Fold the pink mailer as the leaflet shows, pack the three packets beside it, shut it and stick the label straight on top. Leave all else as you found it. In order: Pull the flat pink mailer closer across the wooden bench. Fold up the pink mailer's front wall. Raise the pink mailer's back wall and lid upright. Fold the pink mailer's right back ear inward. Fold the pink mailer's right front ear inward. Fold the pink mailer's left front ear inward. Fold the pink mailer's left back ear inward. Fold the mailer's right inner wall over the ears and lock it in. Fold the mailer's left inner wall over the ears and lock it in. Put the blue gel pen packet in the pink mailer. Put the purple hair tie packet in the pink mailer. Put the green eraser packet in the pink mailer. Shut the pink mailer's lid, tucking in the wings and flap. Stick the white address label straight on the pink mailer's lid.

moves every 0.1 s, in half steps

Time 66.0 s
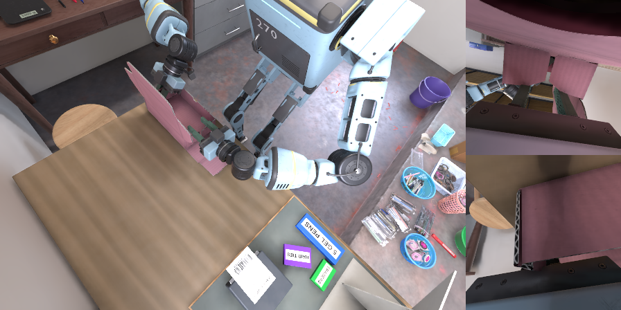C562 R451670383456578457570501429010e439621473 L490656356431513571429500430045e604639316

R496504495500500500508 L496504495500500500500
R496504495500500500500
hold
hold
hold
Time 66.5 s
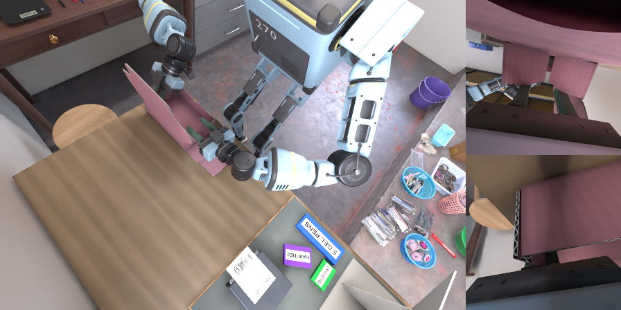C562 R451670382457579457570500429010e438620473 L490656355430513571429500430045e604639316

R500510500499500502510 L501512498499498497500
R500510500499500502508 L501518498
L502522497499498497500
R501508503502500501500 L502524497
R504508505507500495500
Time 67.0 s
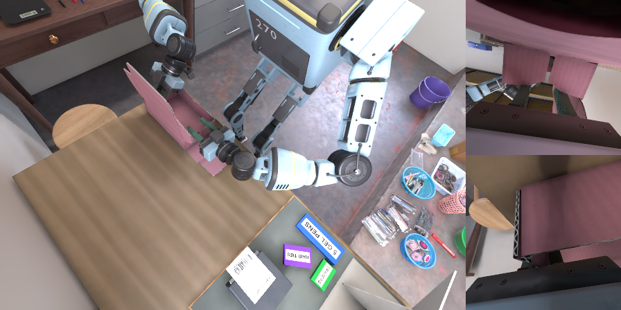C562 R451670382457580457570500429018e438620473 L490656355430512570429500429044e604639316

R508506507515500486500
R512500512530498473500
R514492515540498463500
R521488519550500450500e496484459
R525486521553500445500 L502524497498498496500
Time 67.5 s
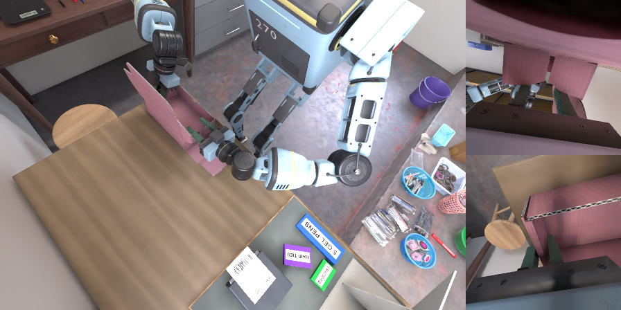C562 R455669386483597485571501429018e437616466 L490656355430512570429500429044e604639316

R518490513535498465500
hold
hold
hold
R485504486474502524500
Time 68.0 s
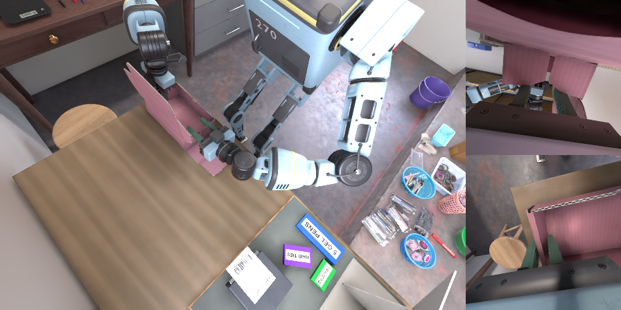C562 R457667388499600499572500430018e437615461 L490656355430513570429500429044e604639316

R472504472447502548497
R472502472442502552500
R476500474450502545500
R480502479462500533500
R486504485473500522500
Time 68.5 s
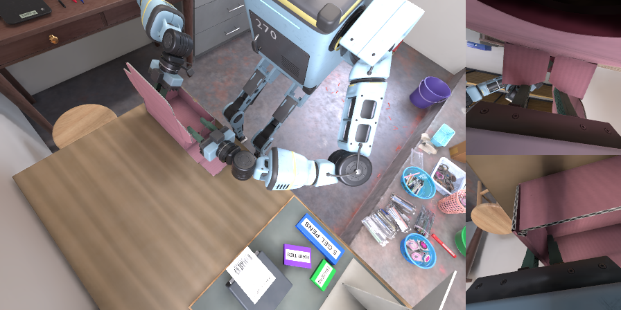C562 R451668382461582458571497429016e438620473 L490656355430513570429500429044e604639316

R492508490486500513497
R496512495
R498516496
R499516497
R499514497504500500500
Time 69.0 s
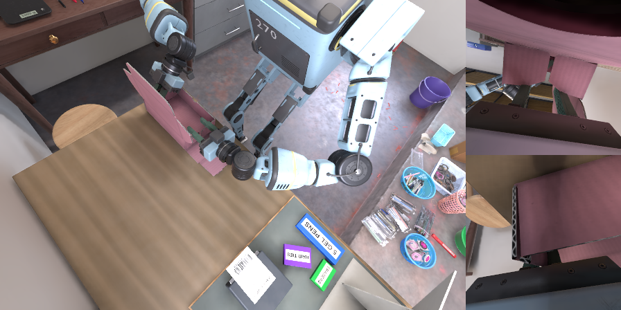C562 R450669381456576452571497430014e439622474 L490656355430513570430500429044e604639316

R498512499505500503500
R496510500506500506500
R496510500508500507500
R495510501508500507500
R495510501508500507500
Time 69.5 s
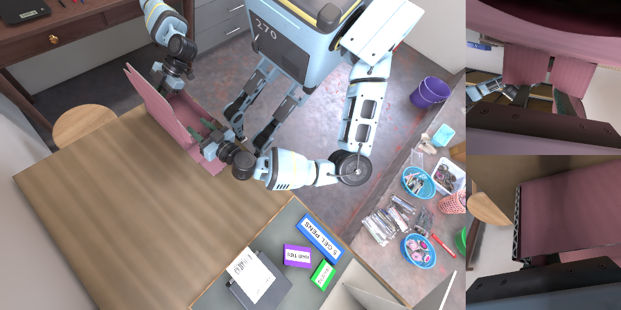C562 R450669381453577456571503430013e439622472 L490656355430513570430500429044e604639316

R493510500508502507500
R493510500508502507500
R492510502507502508500
R492510502507502508500
hold
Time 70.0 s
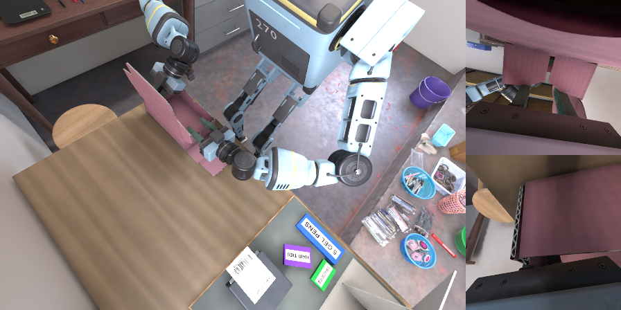C562 R450669382450576460571511431015e439622470 L490656355430513570430500429044e604639316

R492510502502502504496
R492510502502502504509
hold
hold
hold
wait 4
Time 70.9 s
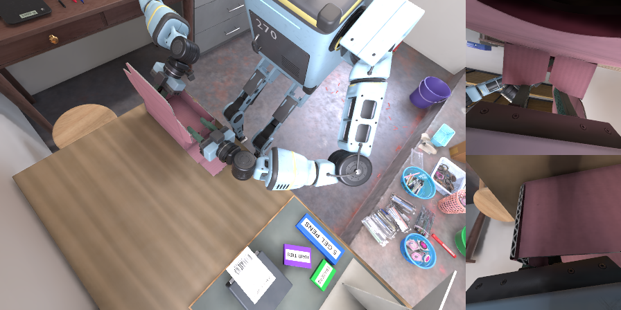C562 R450669382449576460571511431015e439622469 L490656355430513570430500429044e604639316

R496510500498502496500
R497510498492502493500
R498510496492502493500
R498510496494500494497
R498512496
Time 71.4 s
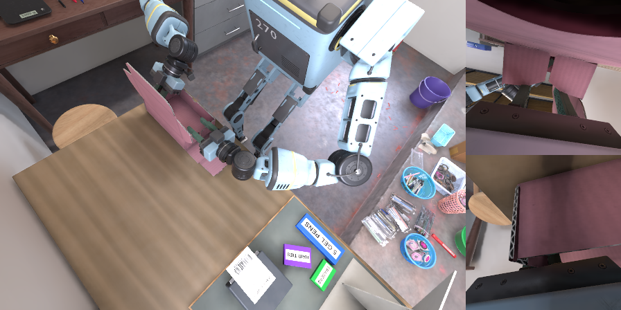C562 R450669381453577456571503429013e439622472 L490656355430513570430500429044e604639316

R497514498498500499496
R497518498
R497520498
hold
R497502498500500500500 L497502498500500500500
hold
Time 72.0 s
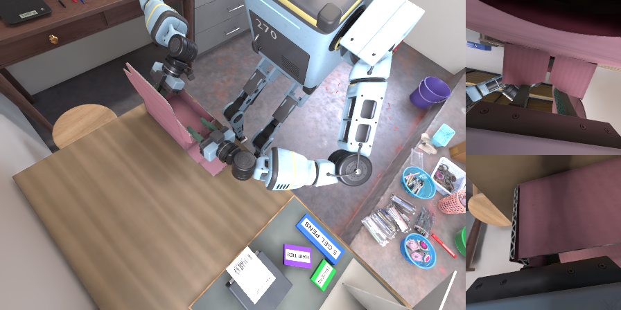C562 R450669381454577456570502429012e439622472 L490656355430513570429500429044e604639316

R498502496
R500502500499500502503
hold
hold
R500506500
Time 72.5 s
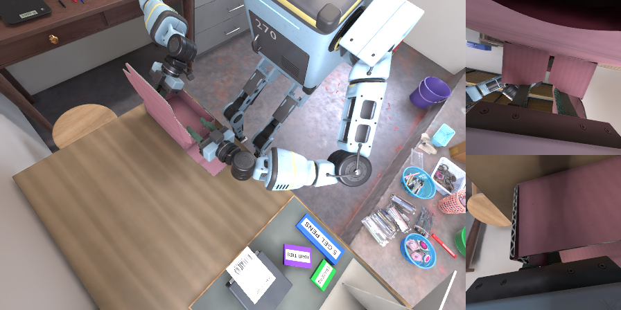C562 R450669381454577456571502429015e439622472 L490656355430513570429500429045e604639316

R500522500502498504500
R501538503
R501546503502500504500
R500550504
R498550503
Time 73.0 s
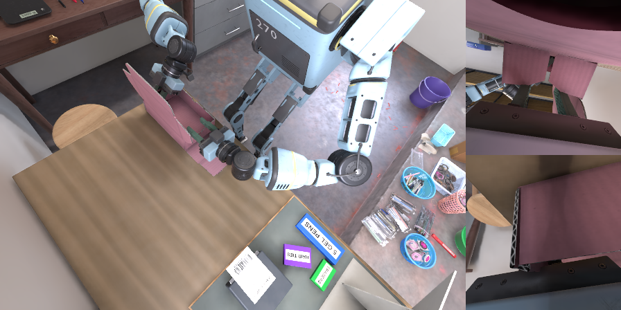C562 R450670381455578457572503430015e439622472 L490656355429513570430500429045e604639316

R498548503
L498504499
hold
R497542501
R497524501
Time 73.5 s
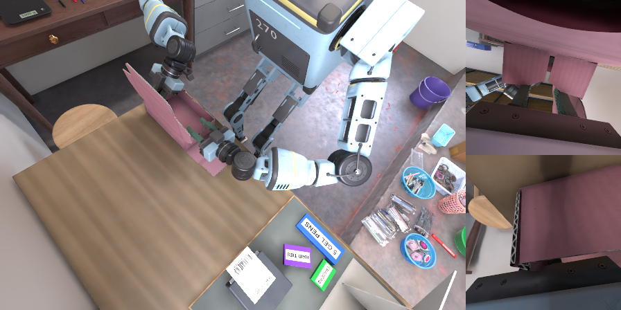C562 R450671381456579458572503430015e439622472 L490656355429513570430500429045e604639316

R498506499
R497494498
R498488499
R498490499
R498496499499500506500
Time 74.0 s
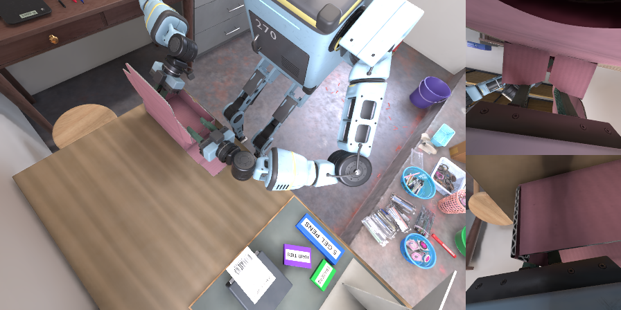C562 R450668381453577457571504430015e439622472 L490656355430513570429500429045e604639316

R497500501503500506500
R495500501505500507500
hold
R497500501
hold
hold
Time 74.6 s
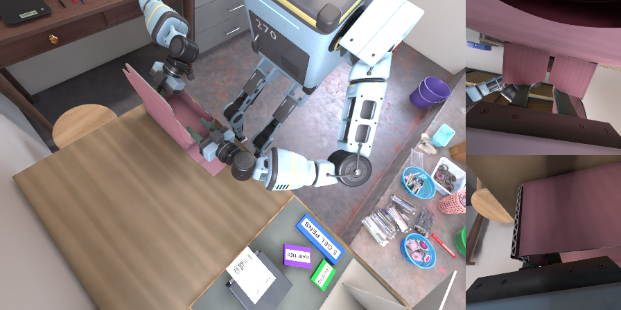C562 R450668381450576458571508430015e439622470 L490656355430513570429500429045e604639316

R497502501497500505500
R497502501493500508500
R499504502494500506500
R501508503497500505500
R500512504
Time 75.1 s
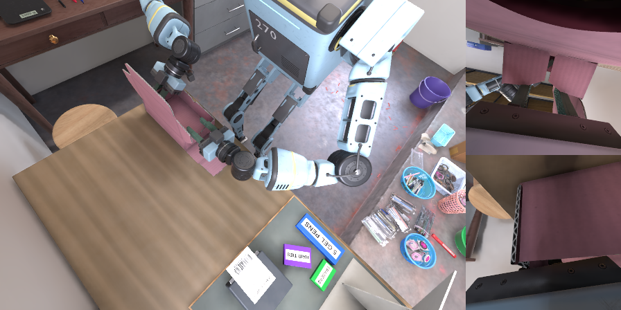C562 R449668381447572456571509430015e439622471 L490656355430513570429500429045e604639316

R500516504e498496499
R500522504e496490495
R500526504501500503500e496490495
R499532506e497490494
R497536505e496488491
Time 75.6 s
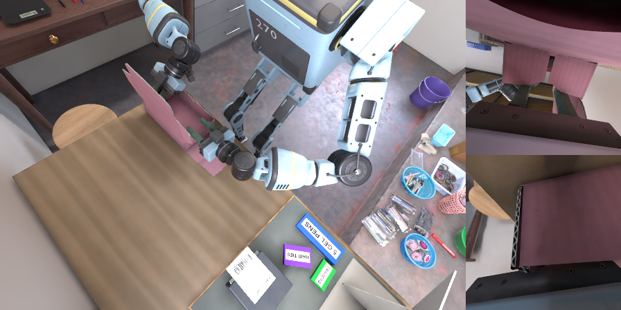C562 R449669381447573456571509430015e438618469 L490656355430513570430500429046e604639316

R497542505e495490488
R496546507500500504497e497492489
R496546507499500506497e501502494
R494544506497500505497
R494544506497500505496
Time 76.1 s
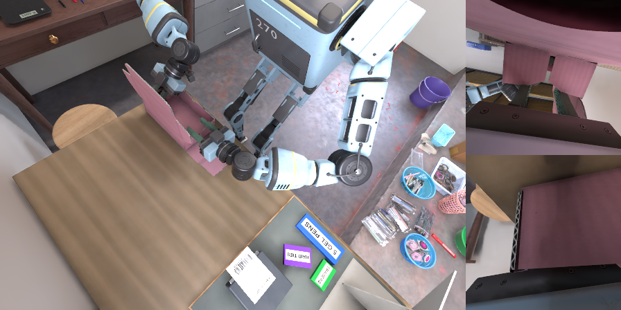C562 R450669381448574458571509430015e436612466 L490656355429513570430500429045e604639316

R494544506496500507509
hold
hold
hold
R494518499493498500510 L498472499
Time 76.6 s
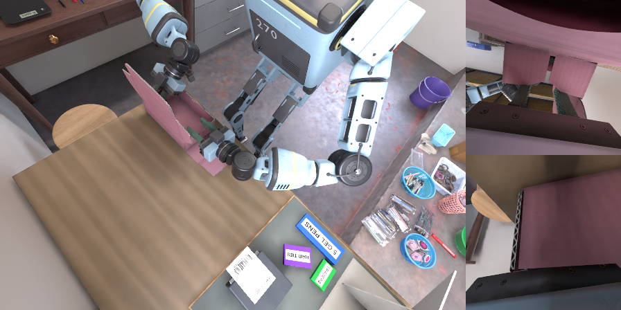C562 R450670382450576459571509430021e436612466 L490656355430513570430500429046e604639316

R494496494492498493505 L498446499
R493484492492498493500 L500450496
R497482494502500489500 L508474491
R508486502517500480500 L527488470
R515492511528500468500 L548494449500500500497
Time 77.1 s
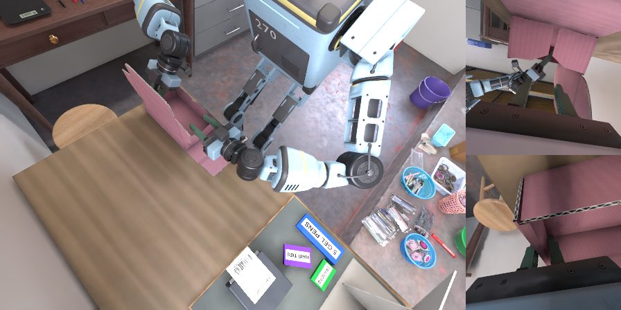C562 R450667382463586465572502431020e435608468 L494646350430513570430500429045e608634313

R521496519541500457500e500498484 L557498443499502502500
R529496526550500450497e506520474 L554500448494504503492
R527498525544500456500e505514471 L549502452480510511500
R519496518530500469483 L545504459462518522493
R511498509517500482500 L542504464444528528500e510472487
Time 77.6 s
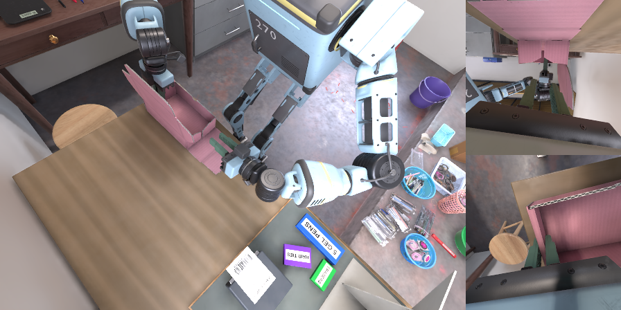C562 R456665387498600498572500431010e435608462 L508646337435521573424477439027e619629311

L537504468433534535494e505468484
R501504503 L532506473429536538500
L530508476427534538493
L528506477427534538500
L527508478428536537494
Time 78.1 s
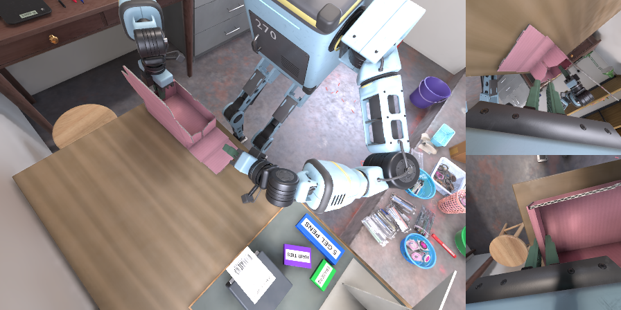C562 R456665387499600499572500431009e435608461 L517648330446550568432427500008e622622308

R501504503499500497500 L528508477432534537500
R500504504497500494500 L528512477440530532493
R500504504493500492500 L527514478457520521500
R497504505491500488500 L523518481476512514500e525484501
R497504505488500484500 L520540482489506507500e519496504
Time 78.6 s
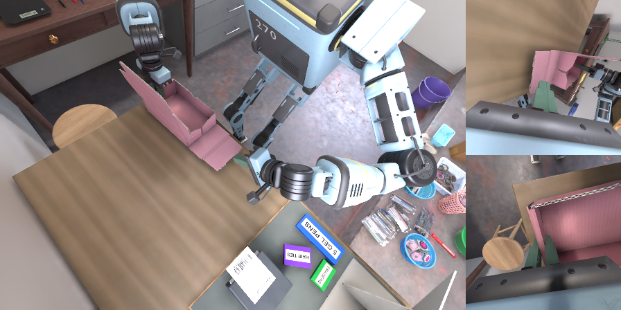C562 R456665388506599492573490432009e435609465 L524652324446564554454423544000e629617308

R497504505488502484500 L516560484
R498504503493502492500 L512566491
L503556499
L484540516
L464522534
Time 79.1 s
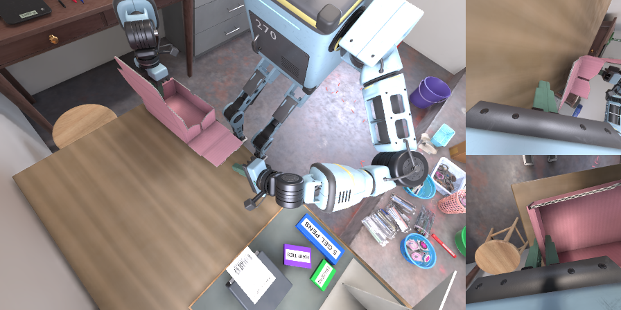C562 R455665388511599487571483432009e435610470 L525666324445564554454423544000e629622310

L455510545
L453502544
L469500528
L489500510
L499500502
hold
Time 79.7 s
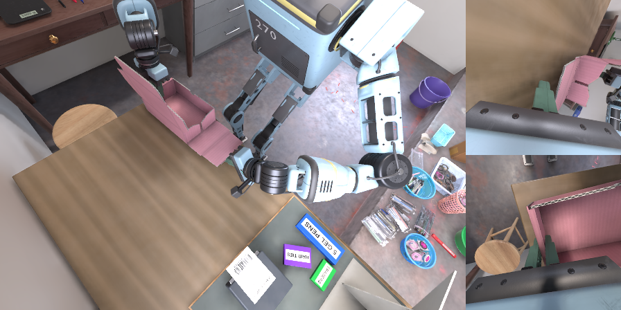C562 R455665388511599487572483432009e435610470 L516667332445564554454423545000e622627310

L498500499
L487500486495492504500
L477500472489484510510
R502504501503500499500 L479496476484476512509
R502504501504500500500 L486488487481472509524
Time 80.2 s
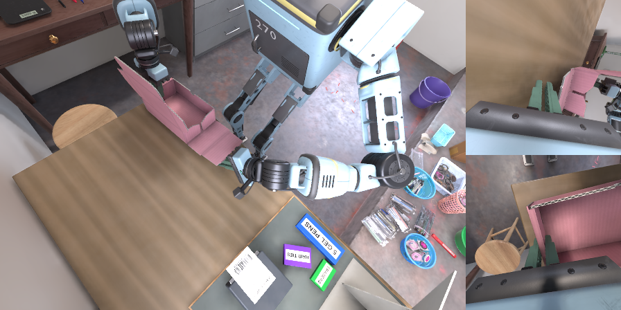C562 R455665388511599488571484432009e435610470 L512666328435565540452424545008e623626311

R502504501507500504500 L486462504482478503500
R503506499511500509500 L479440516483488497540e484474484
R504504498515500514500 L469434526484494491530
R505504496518500517500 L460440537485498486531
R504504498514500513500 L448458549486500485500
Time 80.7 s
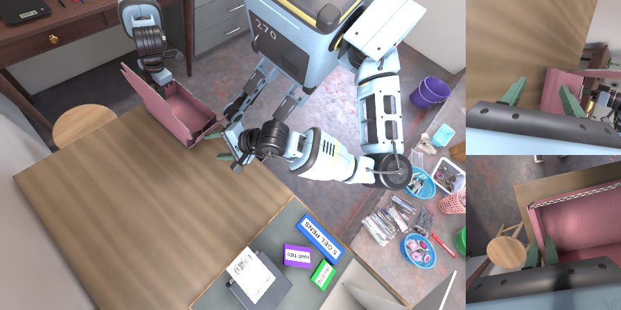C562 R456665387500600498572499431010e435609463 L504652335437574523444436552069e616622307

L439476557487500486505
L441500558488500488500
L447518550487498490496
L461534540482496487500
R500504500 L472544528472496484486e424504518
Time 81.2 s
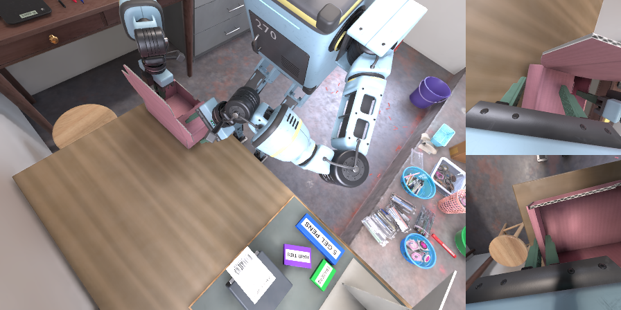C562 R456665387499600499573500431010e435609461 L490655347446584510436452559062e589625309

L484546516461496480500e422494519
L495542504452494474486e420490523
L500530500451494473500e417486528
L503526499450496475490e422484531
L504524498452500479490
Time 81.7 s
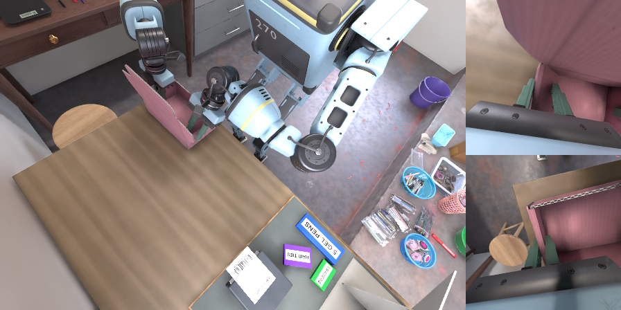C562 R456665387498600499573500431009e435609461 L489662348464589471426493567035e567622316

L504522498456502484490
L504518498471502495490
L502516501484502504490
L505512499490504508490
L510510494495504509490
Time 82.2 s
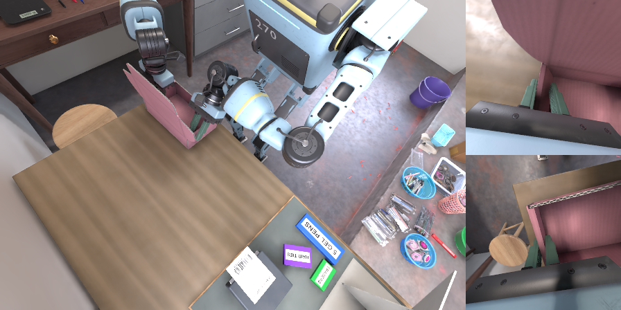C562 R456666387498600499573500431010e435609461 L490664347465578449427512567026e561621319

L513510494497500505490
L511512493496498502500
L510514492
L508516493498498499500
L508522493
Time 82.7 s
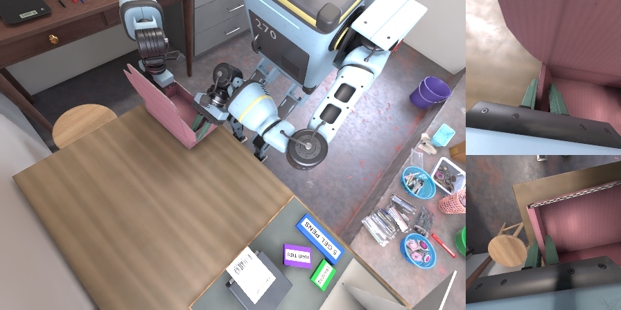C562 R456666387499600498573500432009e436609461 L491664347459575449427507568023e564622318

L508526493500498496490
L508528493500498496500
hold
hold
L508518493505496499500
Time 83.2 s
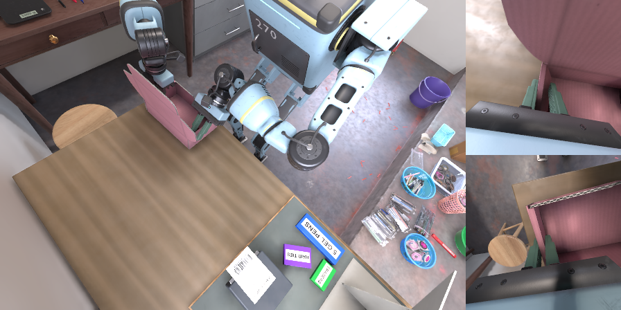C562 R456666387499600498573500432009e436609461 L491664347457575449427504568022e565622318

L507508495511496504500e517502491
L505500496513496505500
L503496499510498506500
L502494501507498504500
hold
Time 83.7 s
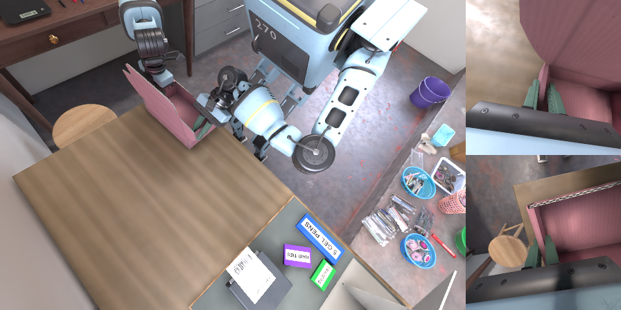C562 R456665387500600499573500432010e435609461 L491663347454576455425494566018e568623316

L503504499500500500494
L503510499
L503520499498500496500
L503528499495500493500
L503530499494500490500
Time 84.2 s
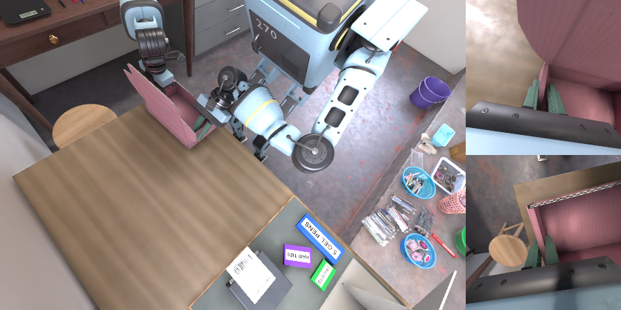C562 R456666387499600499573500432010e436609461 L491664347454575453425496566019e568624316

L504530498495500488500
L506530497496500486500
L507528495495500485500
L508528493493498484500
L510526492494498483504e484496507
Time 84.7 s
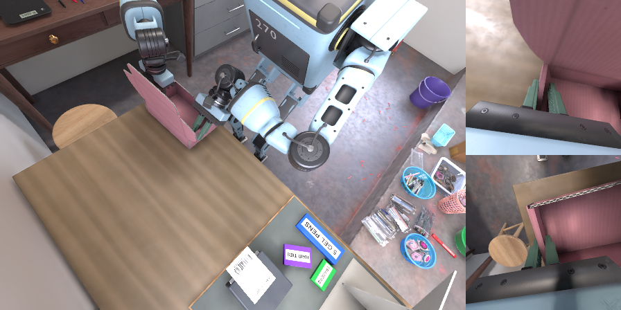C562 R456666387499600499573500432010e436609461 L491664347457575449425502566020e566623317

L510526492495498485500
hold
hold
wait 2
L503516499501498494510
L498508503506498497507
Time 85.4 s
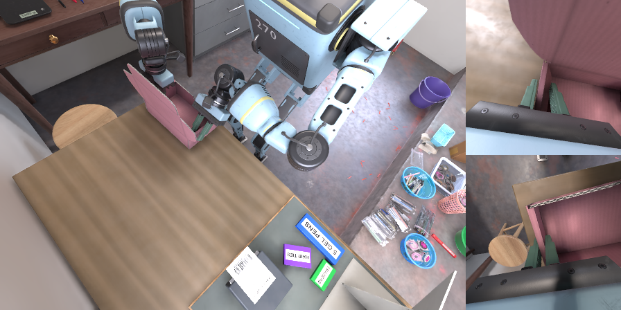C562 R456666387499600499573500432010e435609461 L491665347458576450425503566030e565623317

L496502502
L499502502501500498500
L500512504
L501520503500500500492
L500514500
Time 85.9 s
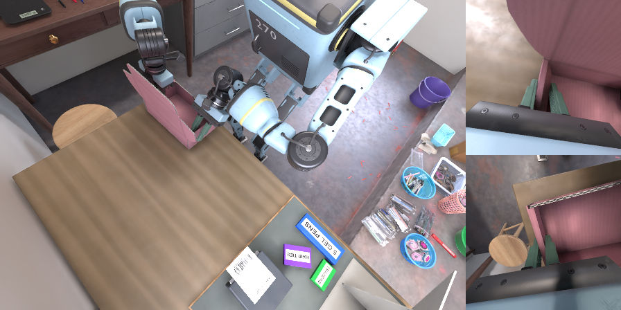C562 R456666387499600499573500431010e435609461 L491666348458576451425501566025e565624318

L501512498502500501490
L505510496502500501490
L507510492502498501490
L507510492503498499490
L507510492501498498490
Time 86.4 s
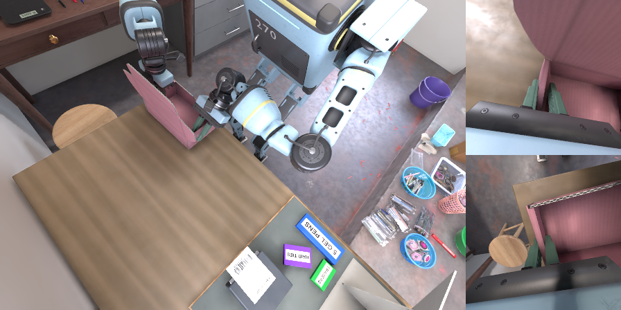C562 R456666387499600499573500431010e435609461 L491666347455576453425497567020e567624317

L506510494
hold
hold
L505508496499498497500
L505504496503500499500
L505502496503500502500
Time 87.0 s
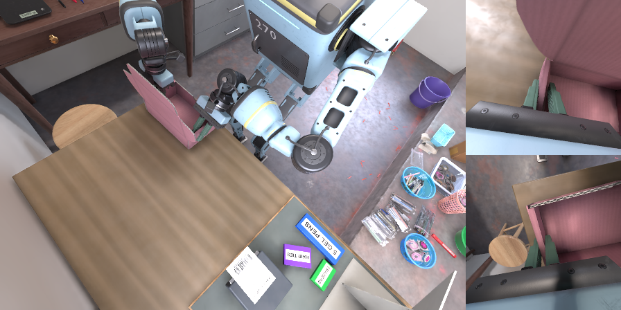C562 R456666387500600499573500431009e435609461 L491666347454576455425495566019e569625316

L505500496503500502500
L502500497505500503500
L501498498504500505490
hold
hold
